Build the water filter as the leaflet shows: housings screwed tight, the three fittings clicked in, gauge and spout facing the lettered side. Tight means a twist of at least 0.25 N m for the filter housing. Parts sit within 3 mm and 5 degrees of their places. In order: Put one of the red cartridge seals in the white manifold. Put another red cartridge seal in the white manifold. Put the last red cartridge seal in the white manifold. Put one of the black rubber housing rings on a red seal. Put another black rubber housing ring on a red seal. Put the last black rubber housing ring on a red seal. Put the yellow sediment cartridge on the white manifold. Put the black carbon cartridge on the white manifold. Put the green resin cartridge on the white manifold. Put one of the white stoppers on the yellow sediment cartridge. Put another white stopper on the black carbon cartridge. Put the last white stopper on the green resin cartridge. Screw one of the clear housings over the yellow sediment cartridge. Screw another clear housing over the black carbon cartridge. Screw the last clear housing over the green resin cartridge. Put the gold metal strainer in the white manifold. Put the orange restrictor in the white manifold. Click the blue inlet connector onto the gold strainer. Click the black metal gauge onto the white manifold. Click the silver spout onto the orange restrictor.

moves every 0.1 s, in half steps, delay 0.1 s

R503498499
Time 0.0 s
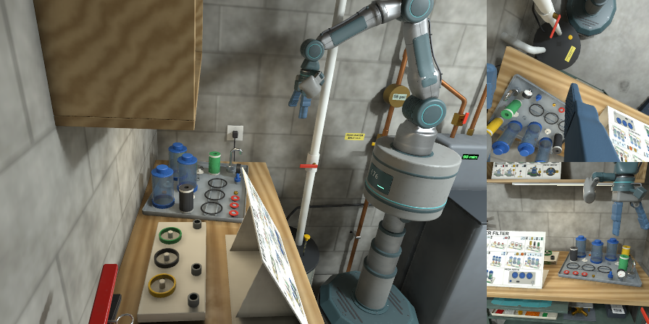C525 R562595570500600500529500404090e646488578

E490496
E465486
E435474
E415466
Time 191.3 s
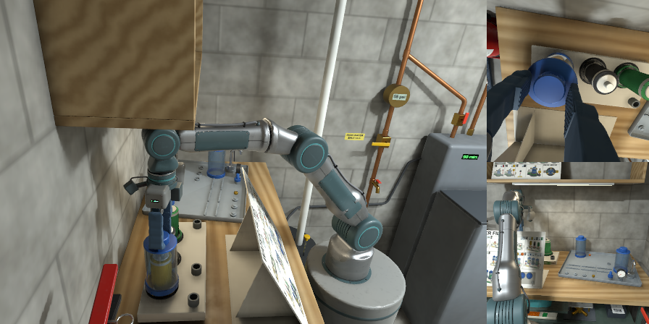C525 R458632421500600501504499600053e544582457

R500498496498500500500
R498500492498500500478
hold
R502498498
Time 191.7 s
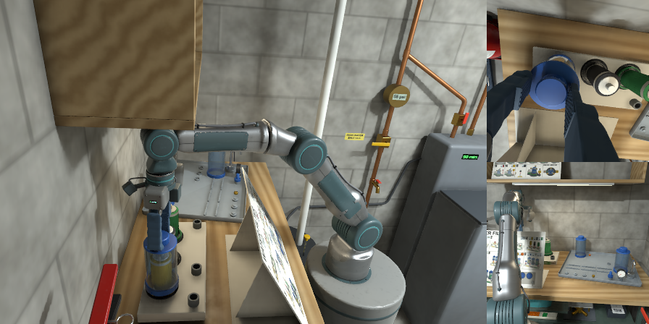C525 R457633419500600500504500600042e543583456

hold
R504496500498506500500
R510496500498534500500
R516496499498568502500
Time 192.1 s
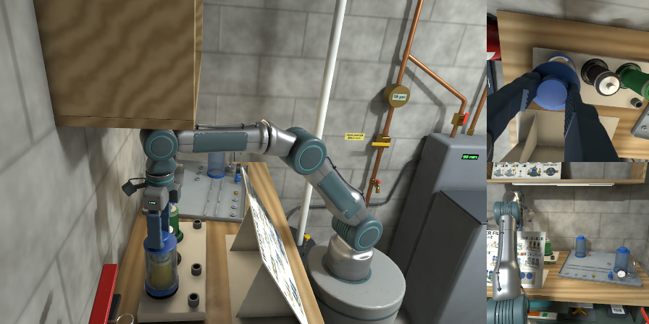C525 R458633419500600500515499599042e543583456

R519496495498594502500
R520496491496608501500
R519496485496612500500
R515496481496614501500
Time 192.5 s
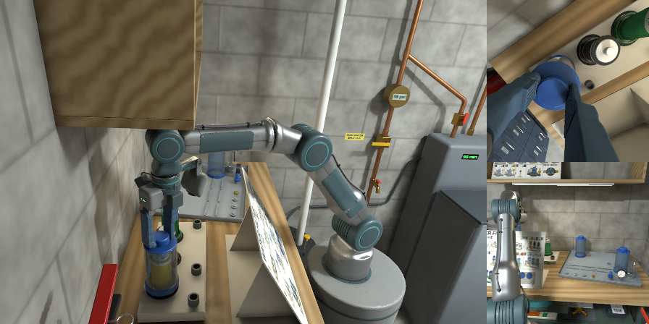C525 R461633417500600501580499560042e547580456

R511496478496616502500
R505496478495614502500
R500496478495614503500
R496496478496614504500
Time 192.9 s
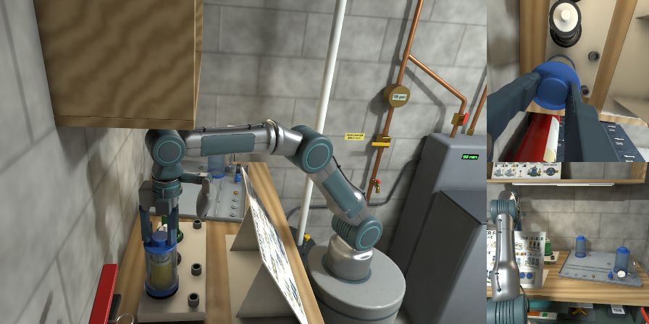C525 R462633413501600500597499476042e546582454

R491496480499614502500
R487496482499614503500
R483496485498614504500
R480496489499614504500
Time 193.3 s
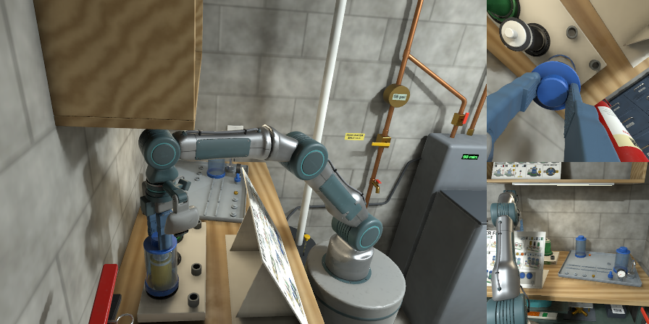C525 R460633409501600500544499410042e542586451

R479496497500614504500
R479496501501612504500
R482496506500600502500
R485496507500582502511
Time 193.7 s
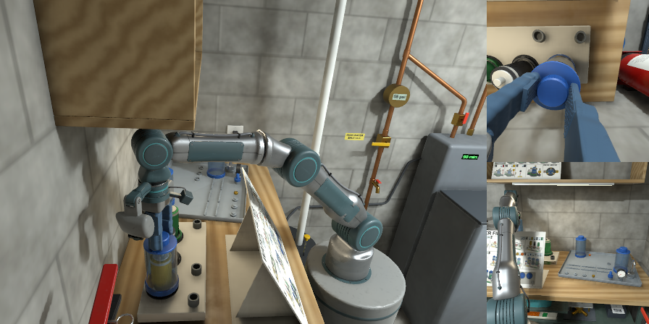C525 R455633409501600499464499407042e538590450

R491496506501548502500
R498496504
hold
R506496501501494502500
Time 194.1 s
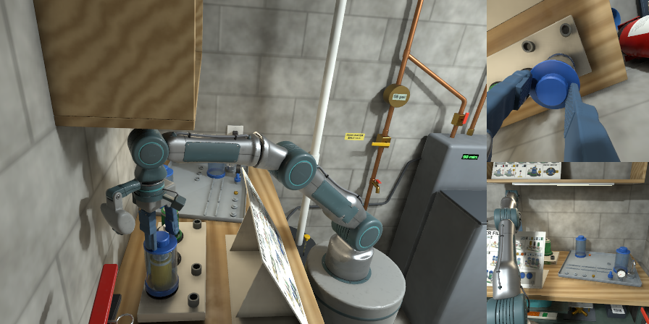C525 R454633409500600499445500417053e537591450

R508496494501466502500
R513494487500432500500
R519494490500406500500
R527496497500392500500
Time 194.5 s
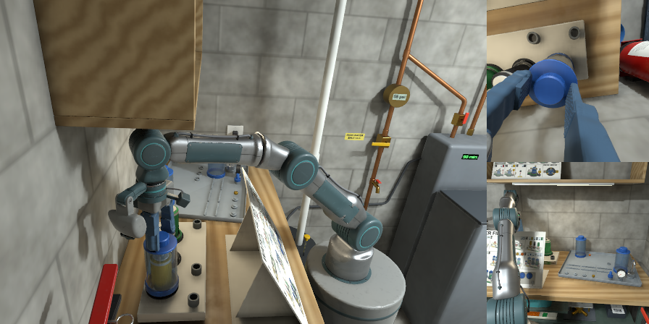C525 R456633407500600500487500401053e538590449

R531496506500386500500
R529496510500384500500
R524496516502384501500
R521496519502384501500
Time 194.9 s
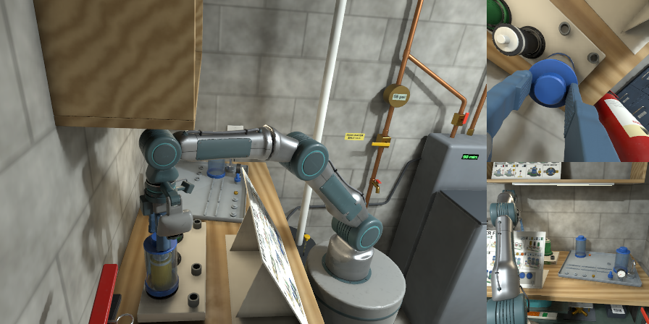C525 R461632409500600500568500426053e545583452

R518498522500386500500
R513498525500386500500
R505496528502384499500
R501496528502384500500
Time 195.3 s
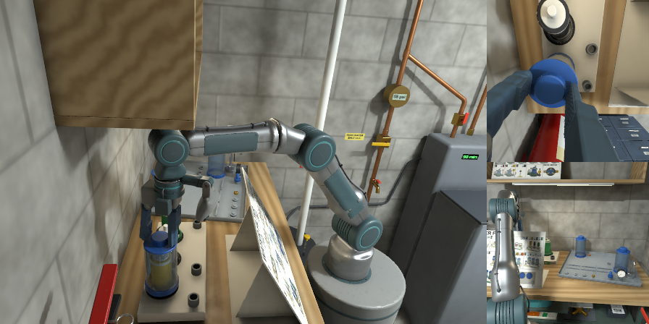C525 R463633414500600499600500505053e548579455

R495498526500386500500
R491496525499386502500
R484496521501384503500
R481498516502386501500
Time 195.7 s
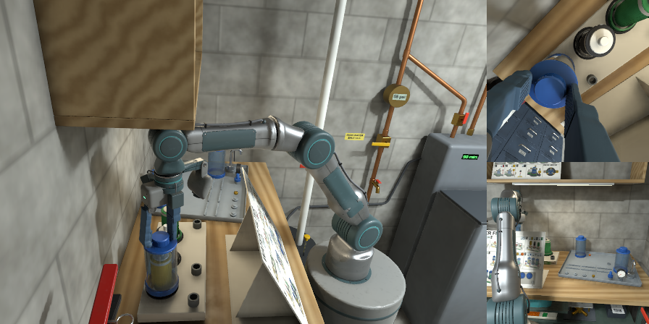C525 R461632419500600499560501580053e547579457

R482500506503400500500
R486502498503418501479
R493500496501452502500
hold
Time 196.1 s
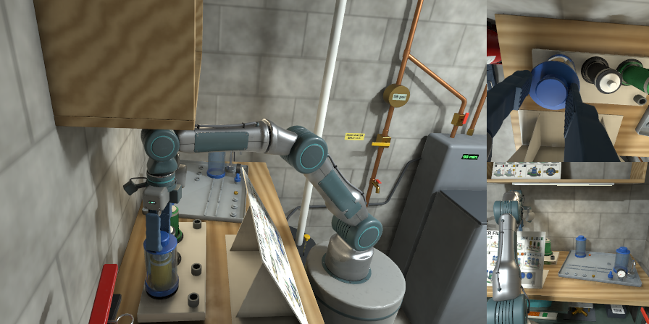C525 R457633419500600500505500600047e543583456

hold
hold
hold
R504496502500506500500
R510496502500534500500
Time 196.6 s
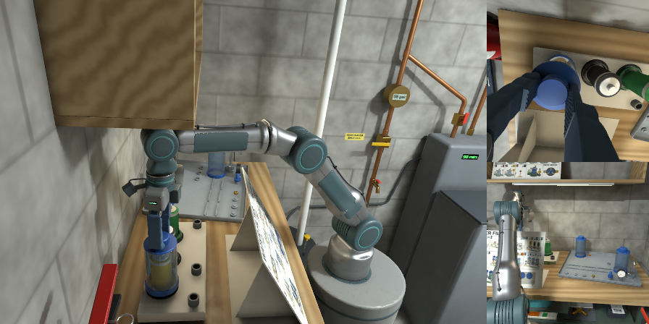C525 R457633419500600500505500600041e543582456

R516496499498568500500
R519496495498594500500
R520496491498608501500
R517496486498614501500
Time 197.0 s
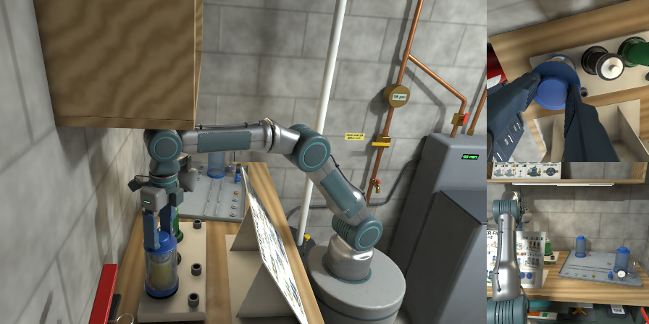C525 R460633418500600500557500582041e546580456

R514496483497614500500
R510496480497614500500
R507496479497614501500
R500496478498614502500
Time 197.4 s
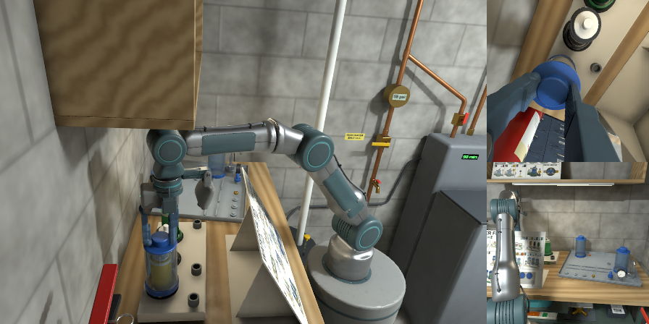C525 R462633415500600501600500509041e547581454

R496496478496616502500
R491496481497616503500
R488496484497614504500
R484496487498614504500
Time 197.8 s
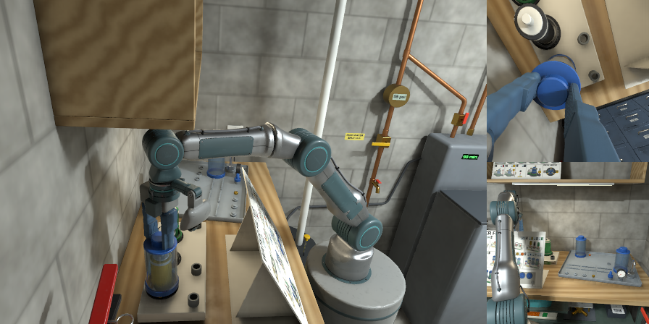C525 R461633410501600500571499429041e543584452

R482496491498614503500
R479496497499614502500
R479496501500612502500
R482496506500600502500
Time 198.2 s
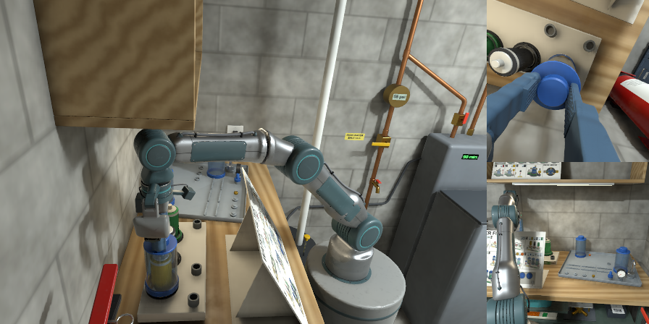C525 R457633409501600500491500400041e538589450

R487496507500582502500
R493496505501548502500
hold
R501496502
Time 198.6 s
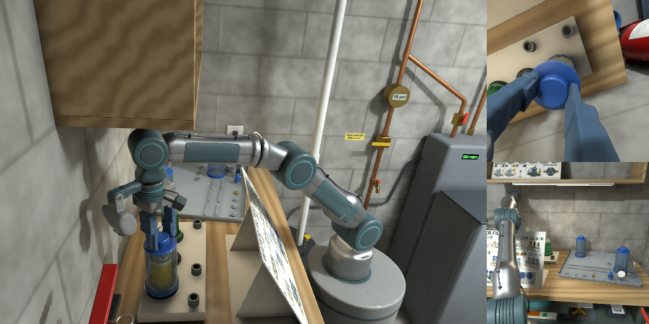C525 R454634409501600499444500417041e536591450

hold
R501496502499498503511
hold
hold
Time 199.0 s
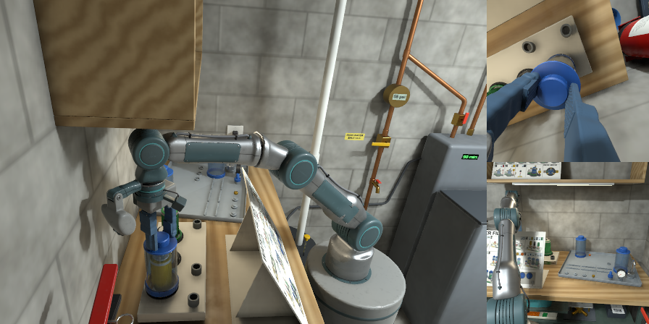C525 R454633409500600499444499417047e537591450

hold
R506498501500494500500
R508496494500466500500
R513494487501432502500
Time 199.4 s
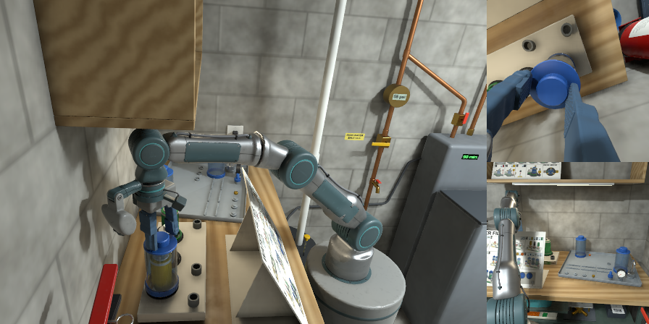C525 R454633409500600499454499411052e537591450

R521494489501406502500
R528494497500392500500
R529496506500386500500
R527498510502386500500
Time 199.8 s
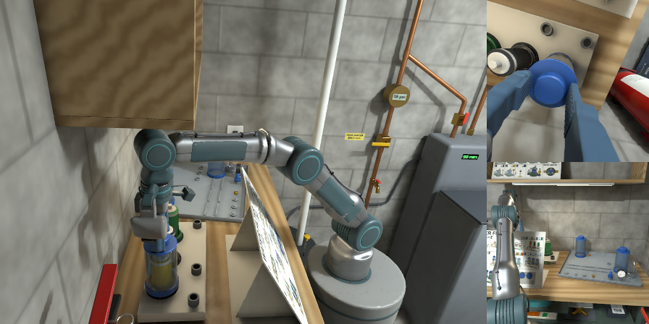C525 R459633408500600499530499405052e542586451

R525496514502386501500
R522496517500384500500
R517496523500384500500
R512498528502384499500
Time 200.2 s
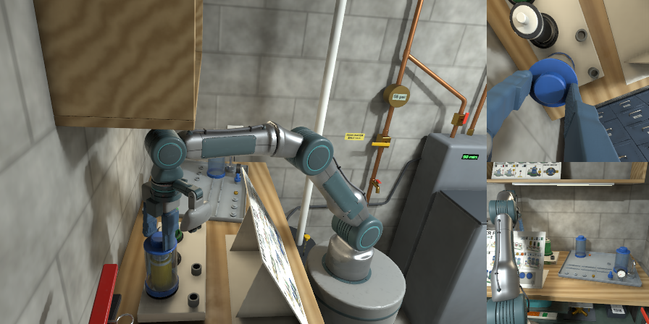C525 R463633411500600499592500462052e547580454

R507496527503386501500
R501496528502386502500
R495496526500384500500
R489498524500384500500
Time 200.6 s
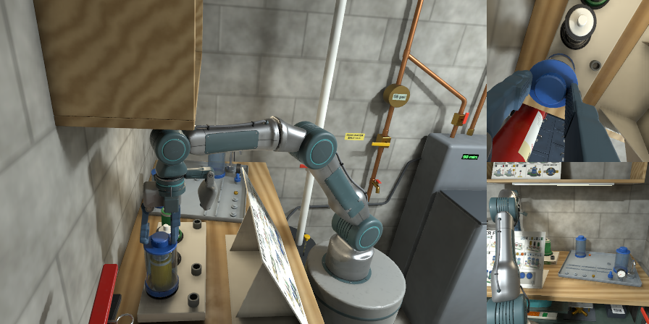C525 R463633417500600499588501547052e548579457

R484500521502386501500
R484496515502388501500
R484498505501400502500
R484502499501418502479
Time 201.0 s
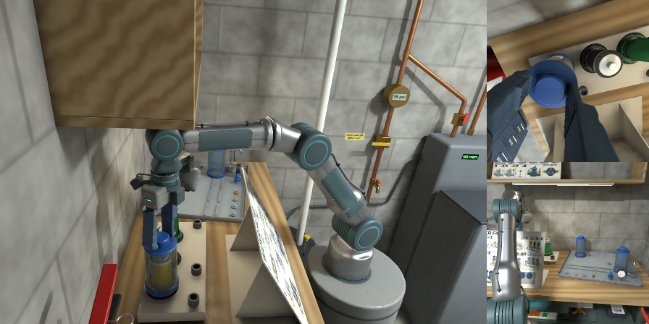C525 R458633420500600499526501597052e545581457

R491500498502452501500
R500496500500484500500
hold
hold
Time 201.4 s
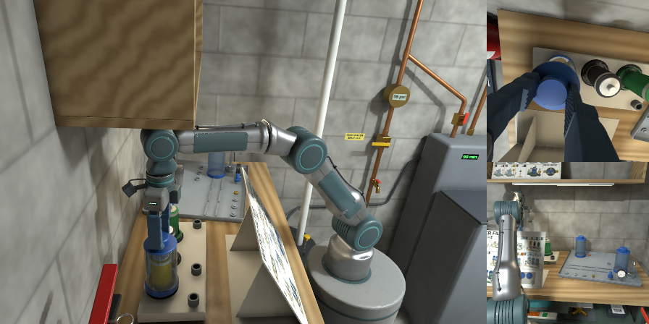C525 R457633419500600500504500600042e543583456

hold
R504498502500506500500
R510498500500534500500
R516498499498568500500
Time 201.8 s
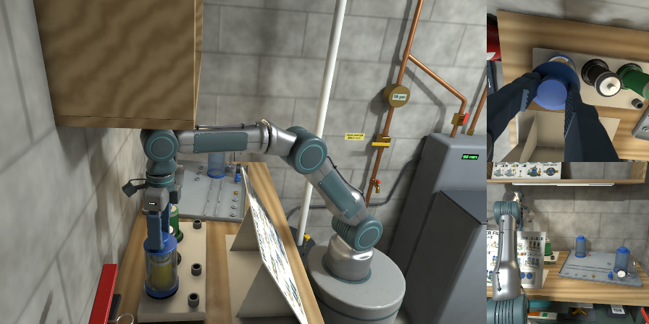C525 R457633419500600500515500599041e544582456

R519498495498594500500
R522498491498608501500
R519498485498612501500
R517498483497614500500
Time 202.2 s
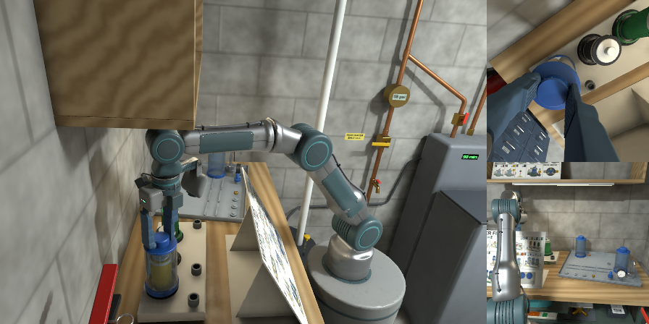C525 R461634417500600501580500560041e547580456

R511498478497614500500
R507498479497614501500
R500498478498614502500
R496498478496616502500
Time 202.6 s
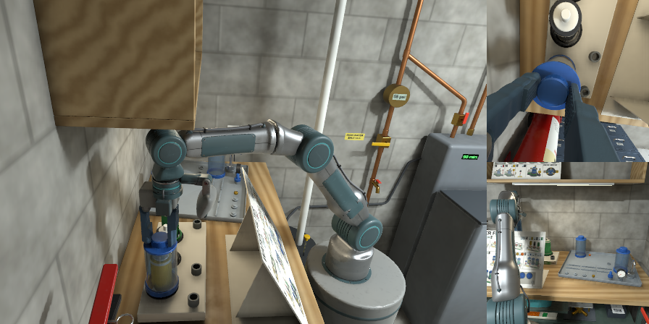C525 R462634413501600501597499477041e546581454

R491498480497616503500
R487498482497614504500
R483498485500614503500
R480498489499614502500
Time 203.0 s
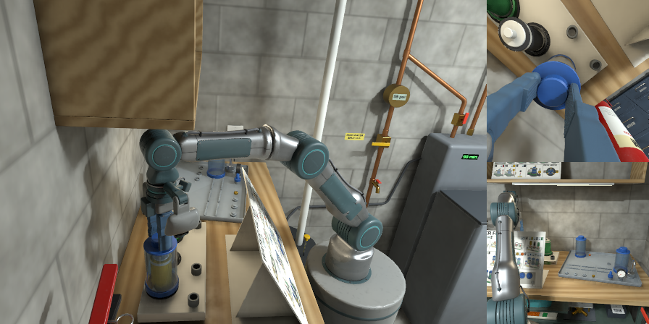C525 R460634409501600500544500410041e542586451

R479498497498614504500
R479498501499612504500
R482498506500600502500
R485498507500582502512
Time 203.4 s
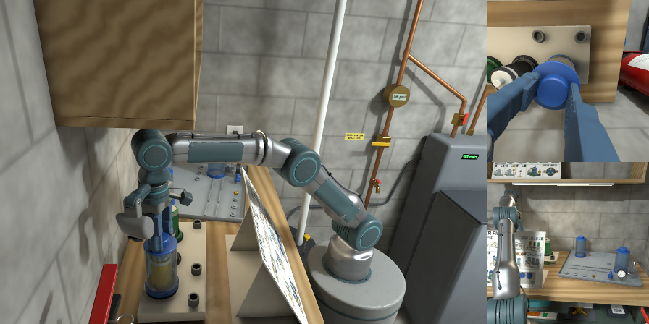C525 R455634409501600500463500407041e538590450

R491498506501546502500
R498498504501514502500
hold
R504496499499494503500
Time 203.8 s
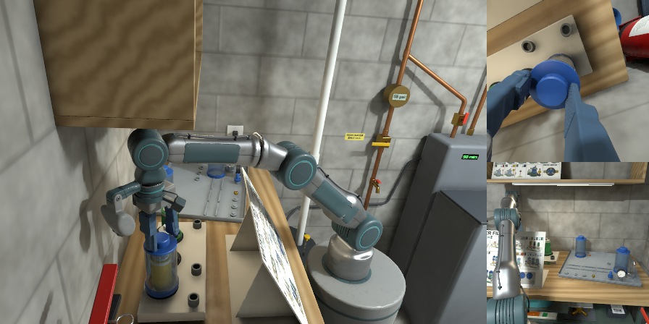C525 R454634409500600500445500417053e536591450

R508494494499466503500
R514492489500432500500
R519494490500406500500
R527496497500392500500
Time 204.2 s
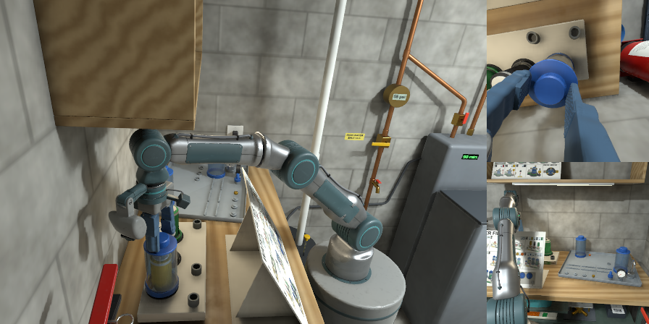C525 R456634407500600499487499401053e539589449

R531494506500386500500
R529496510502384500500
R525498514502384501500
R521498519500384500500
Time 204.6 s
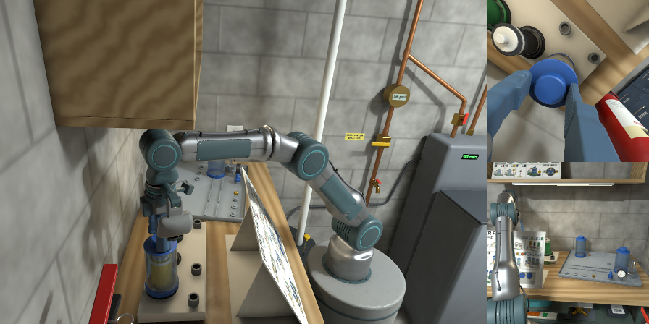C525 R461633409500600500568500426053e545583452

R517496523500386500500
R513496525500386500500
R507496527501384502500
R501498528502384502500
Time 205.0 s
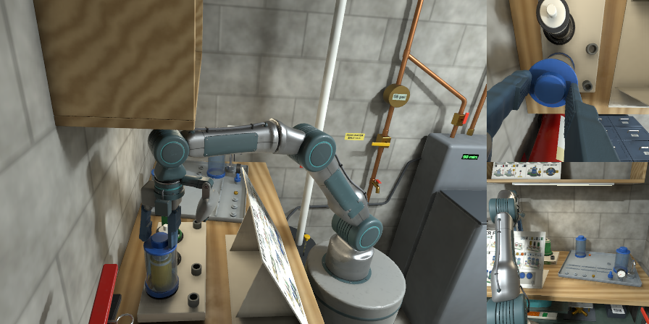C525 R463634414500600499600500505053e548579456

R495496528502386500500
R489498524502386501500
R485498519502384501500
R484498516502386501500
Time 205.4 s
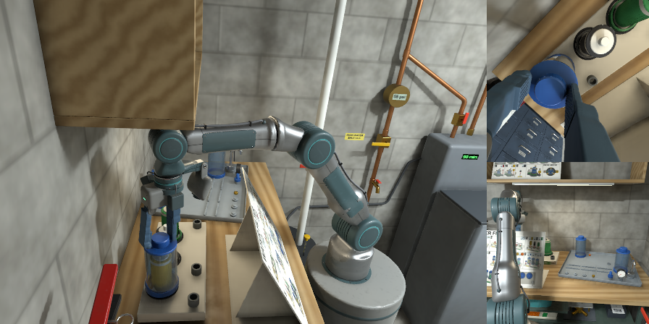C525 R461633419500600499560501580053e547579457

R482498506501400502500
R484500499500418500478
R491500496500452500500
hold
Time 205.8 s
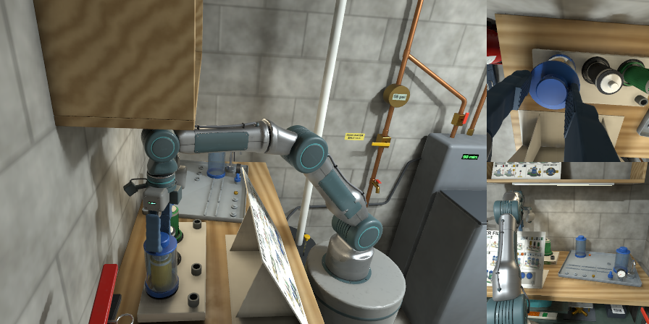C525 R457634419500600499505501600044e543583457

hold
R506498502500506502500
R510498500500534502500
R516498499500568500500
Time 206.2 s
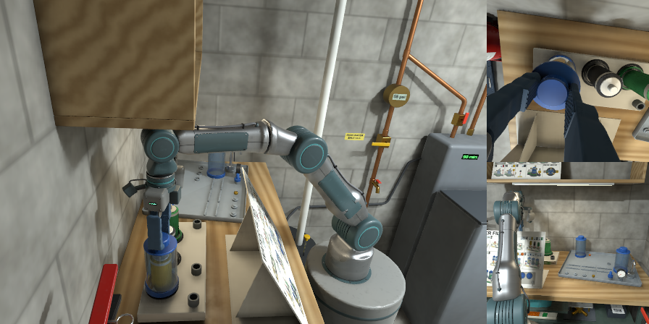C525 R457634419499600499515501599041e544582457

R519498495500594500500
R522498491499608498500
R519498485499614498500
R516498481497614500500
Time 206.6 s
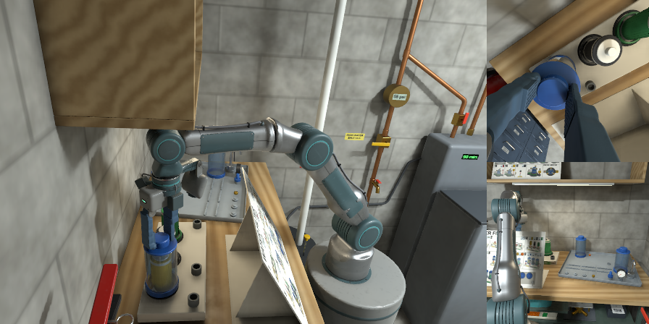C525 R461634417499600500580500560041e547580456

R511498478497614500500
R507498479497614501500
R500498478496614501500
R496498478496616500500
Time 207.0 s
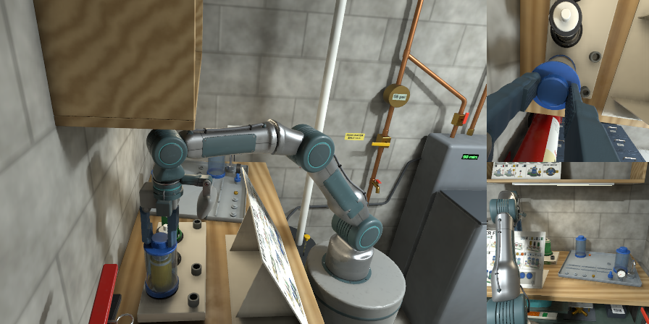C525 R462634413500600501597500477041e546581454

R491498480496616501500
R487498482496614502500
R483498485497614503500
R480498489499614502500
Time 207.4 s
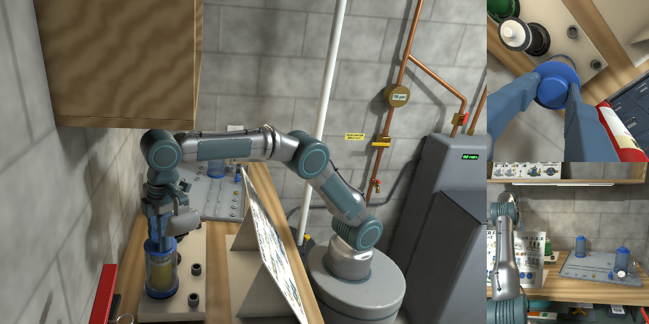C525 R460634409500600500544500410041e543585451

R479498497499614502500
R479498501497612503500
R482498506498600504500
R485498507498580502500
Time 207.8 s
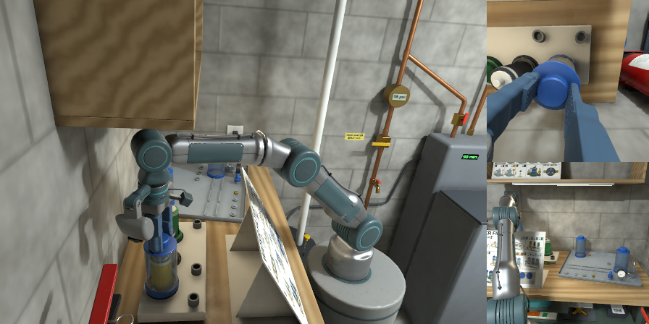C525 R455634409501600500463500407041e538590450

R491498506499546503500
R498498504499516503500
hold
hold
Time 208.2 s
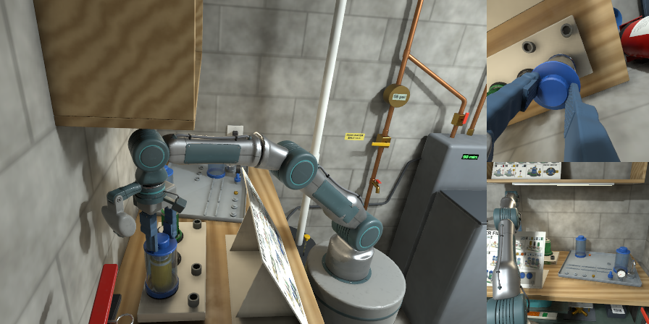C525 R454634409500600500445500417041e537591450

R501498502498498501511
hold
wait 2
R503494501498494501500
R508494494500466500500
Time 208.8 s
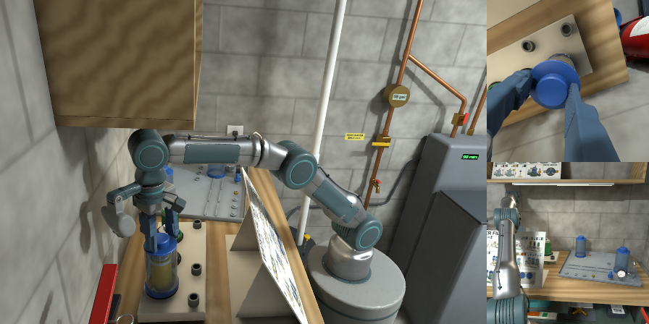C525 R454634409500600500445500416053e537591450

R514494489501434502500
R521494489501408502500
R527494497500392500500
R527496504500386500500
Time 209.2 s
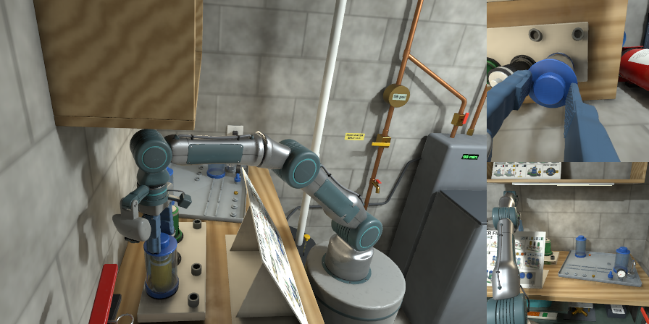C525 R457634407500600500497500400053e540588450

R527498510500384500500
R527496514500384500500
R523496520502384501500
R517496523501384501500
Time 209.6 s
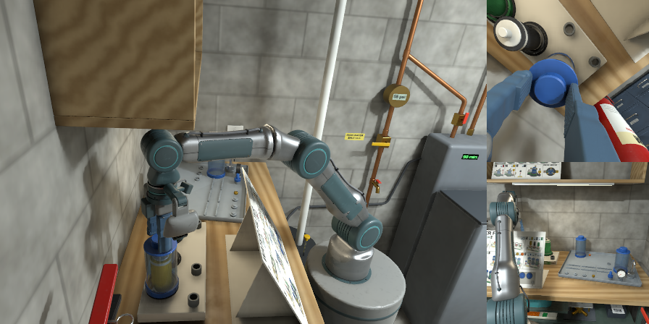C525 R462634410500600499575500434053e546581453

R513498525502386499500
R507498527502386499500
R501498528500384500500
R495494526500384500500
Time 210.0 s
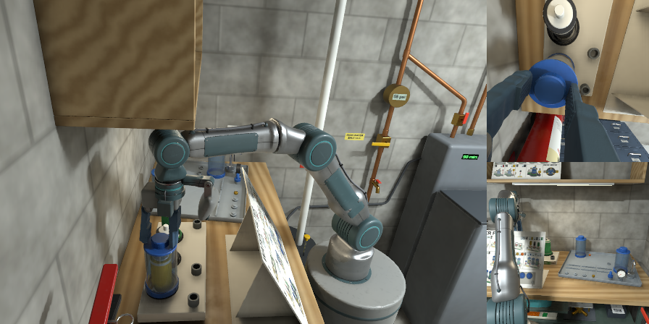C525 R463634415500600499599500515053e549579456

R489496524502386501500
R485498519502386501500
R481498516502388501500
R482498506501398502500
